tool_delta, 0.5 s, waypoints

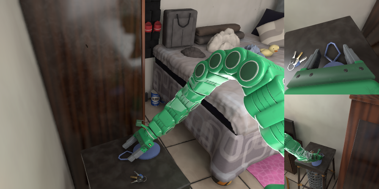R -71 745 692, -77 57 -30, -36 1 93, 74. Camera 1509, 0 52 85, 100 1 0

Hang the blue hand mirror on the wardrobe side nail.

R495501503
